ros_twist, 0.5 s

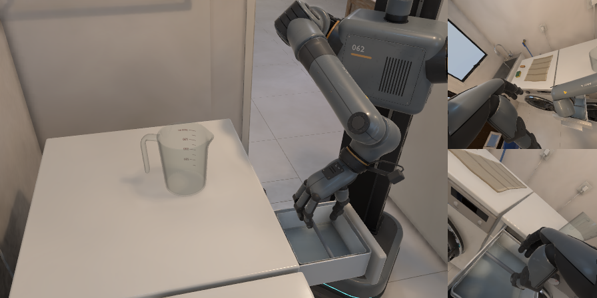R 614 39 119, 0 0 -100, 72 -69 0, 44, tips 17 17 123, 26 77 125, 6 77 124, -15 77 121. L 472 187 548, 0 0 -100, -100 0 0, 96, tips 17 13 122, 29 -106 123, 6 -107 125, -18 -107 121. Camera 1290 203 760, -70 -43 -57, -53 85 1

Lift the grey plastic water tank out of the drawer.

right_twist: {linear: {x: -0.001, y: 0.001, z: -0.094}, angular: {x: 0.00, y: 0.00, z: 0.04}}
right_gripper: {position: 0.029}
right_thumb: {thumb_x: 0.000, thumb_y: 0.006, thumb_z: 0.000}
right_index: {index_x: -0.004, index_y: -0.021, index_z: -0.002}
right_middle: {middle_x: 0.000, middle_y: -0.017, middle_z: 0.000}
right_ring: {ring_x: 0.001, ring_y: -0.016, ring_z: 0.000}
left_twist: {linear: {x: 0.000, y: 0.000, z: 0.000}, angular: {x: 0.00, y: 0.00, z: 0.00}}
left_gripper: {position: 0.096}
left_thumb: {thumb_x: 0.000, thumb_y: 0.000, thumb_z: 0.000}
left_index: {index_x: 0.000, index_y: 0.000, index_z: 0.000}
left_middle: {middle_x: 0.000, middle_y: 0.000, middle_z: 0.000}
left_ring: {ring_x: 0.000, ring_y: 0.000, ring_z: 0.000}
